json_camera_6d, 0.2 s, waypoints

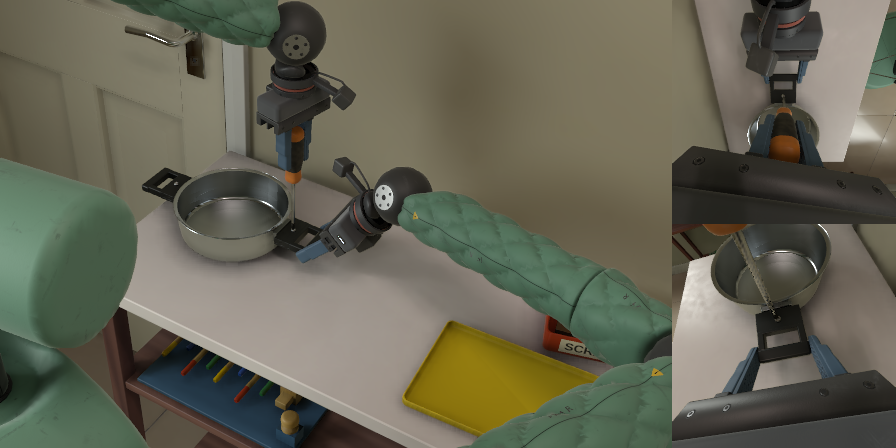R -32 30 1444, -63 34 70, 49 -53 70, 66. L -66 -105 1362, -4 78 63, -68 44 -59, 28. Base. Camera 972, 4 -78 -62
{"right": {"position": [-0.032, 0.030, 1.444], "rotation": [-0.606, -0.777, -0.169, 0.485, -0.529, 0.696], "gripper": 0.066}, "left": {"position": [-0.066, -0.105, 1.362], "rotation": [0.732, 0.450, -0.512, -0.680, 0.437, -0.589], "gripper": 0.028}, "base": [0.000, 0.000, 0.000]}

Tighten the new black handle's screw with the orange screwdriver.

{"right": {"position": [-0.032, 0.030, 1.444], "rotation": [-0.608, -0.777, -0.166, 0.486, -0.530, 0.695], "gripper": 0.056}, "left": {"position": [-0.067, -0.101, 1.365], "rotation": [0.757, 0.432, -0.490, -0.653, 0.456, -0.605], "gripper": 0.000}, "base": [0.000, 0.000, 0.000]}
